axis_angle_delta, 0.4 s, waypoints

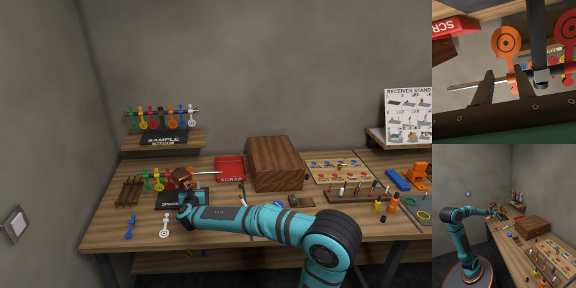R 697 65 133, 86 -51 -9, 51 86 -1, 34. Base. Camera -215 453 939, 74 -42 -52, -51 -86 -4

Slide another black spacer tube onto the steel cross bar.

position: -8.2 -13.0 -0.3; rotation: 0.51 0.19 -0.84 12.5
base: 0.0 0.0 0.0
